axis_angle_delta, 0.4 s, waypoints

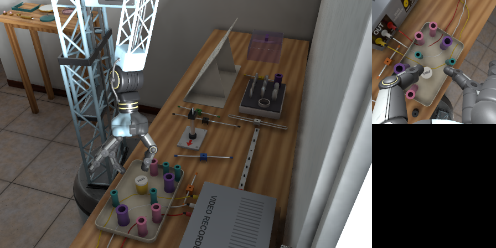R 240 -620 136, 10 -43 -90, -95 -30 4, 48, tips 0 -37 175, 30 124 157, 0 34 178, -30 124 157. Camera 499 -1423 937, -9 79 -61, 99 11 0

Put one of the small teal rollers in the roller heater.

position: -5.1 -4.3 -1.7; rotation: 0.01 0.06 -1.00 5.7; thumb: 0.0 0.0 0.0; index: 0.0 0.0 0.0; middle: 0.0 0.0 0.0; ring: 0.0 0.0 0.0
